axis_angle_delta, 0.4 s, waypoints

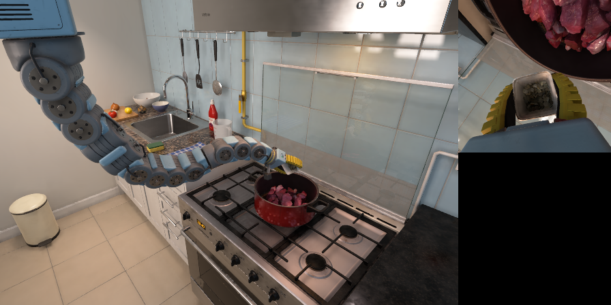R 844 -214 1043, 77 -31 -55, -16 75 -64, 60. Base. Camera 16 -794 1621, 56 69 -45, 77 -64 -3

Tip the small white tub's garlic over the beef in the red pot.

position: 0.2 -1.0 0.1; rotation: 0.62 -0.63 -0.47 22.3; gripper: 5.6
base: 0.0 0.0 0.0
